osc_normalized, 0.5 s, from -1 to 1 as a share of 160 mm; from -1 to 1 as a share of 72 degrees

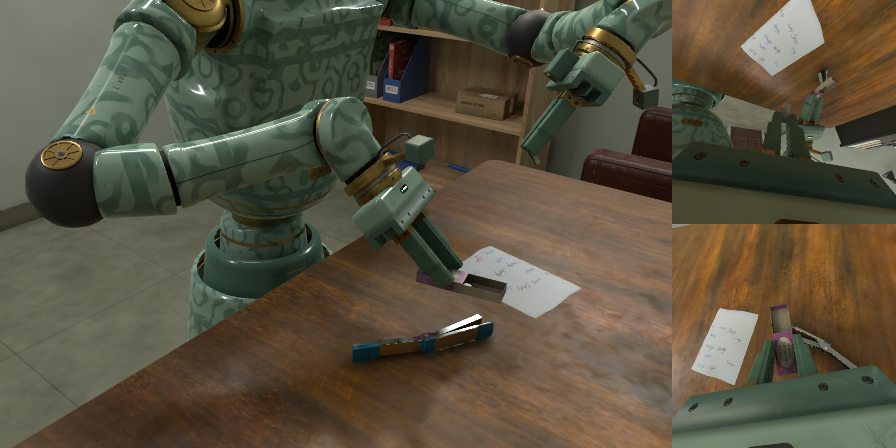R 537 -217 74, 69 17 -71, 22 -97 -2, 26. L 553 -42 187, -33 -52 -79, 55 -78 29, 9. Camera 818 -778 445, -56 70 -45, 78 63 1

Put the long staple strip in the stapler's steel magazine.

[0.067, -0.595, -0.085, 0.004, 0.002, -0.558, 0.61, -0.056, 0.161, 0.282, 0.087, -0.294, -0.264, 0.87]
